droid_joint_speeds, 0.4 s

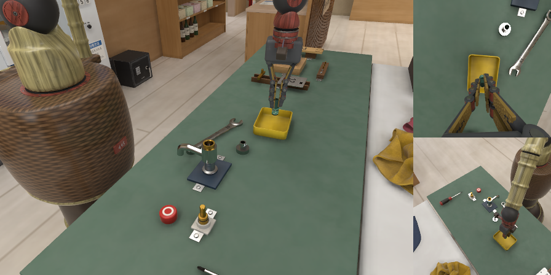R joints -21 29 27 81 0 42 -75, 621 232 915, 0 0 -100, -99 -10 0, 9. Torso joints 260. Camera 695 -523 1302, -31 76 -58, 94 35 -4

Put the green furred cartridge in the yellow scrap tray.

[0.00, 0.02, 0.01, 0.00, 0.00, -0.02, 0.00, 1.00, 0.000]
